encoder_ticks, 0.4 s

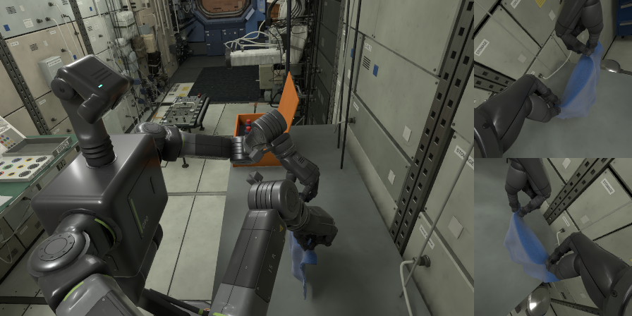R joints 90 40 -73 111 71 -77 40, 472 -79 271, 0 1 -100, 85 52 0, 0, tips 14 37 125, 23 42 123, 8 49 127, -10 43 56, -22 42 51. L joints 65 24 -40 111 53 -102 30, 473 72 268, -1 0 -100, -87 50 1, 1, tips 15 -34 125, 23 -49 125, 5 -50 126, -10 -43 56, -22 -42 51. Torso joints 319. Base. Camera 376 -514 797, -10 83 -55, 99 7 -7
3075,2500,1218,3316,2860,1175,2508,0,14,37,125,23,42,123,8,49,127,-10,43,56,-22,42,51,2793,2321,1588,3311,2650,885,2388,1,15,-34,125,23,-49,125,5,-50,126,-10,-43,56,-22,-42,51,319,0,0,2048

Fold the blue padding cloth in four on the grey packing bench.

3075,2499,1218,3315,2860,1175,2508,0,18,62,114,20,37,121,5,36,119,-11,42,56,-22,42,51,2793,2321,1589,3311,2650,885,2388,0,18,-61,115,20,-38,121,5,-36,119,-10,-43,56,-21,-41,51,319,0,0,2048
